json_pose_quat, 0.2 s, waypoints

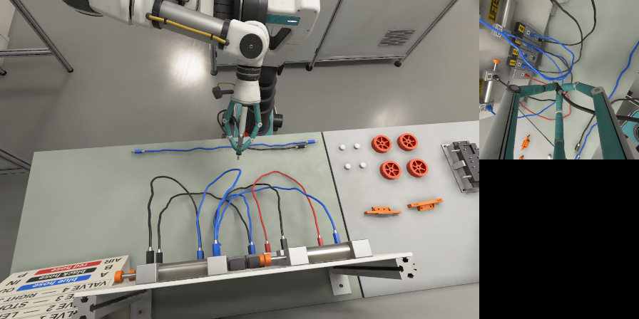R 482 -102 217, 59 -2 -81, -81 3 -59, 8, tips 0 -13 197, 8 5 198, -8 5 198. Base. Camera 797 -125 904, -38 3 -93, -6 100 6
{"arm": {"position": [0.482, -0.102, 0.217], "rotation": [0.218, -0.659, 0.685, -0.223], "gripper": 0.008, "thumb": [0.000, -0.013, 0.197], "index": [0.008, 0.005, 0.198], "middle": [-0.008, 0.005, 0.198]}, "base": [0.000, 0.000, 0.000]}

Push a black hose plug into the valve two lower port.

{"arm": {"position": [0.529, -0.049, 0.208], "rotation": [0.292, -0.677, 0.622, -0.263], "gripper": 0.059, "thumb": [0.000, 0.016, 0.185], "index": [-0.041, -0.019, 0.165], "middle": [0.042, -0.018, 0.165]}}
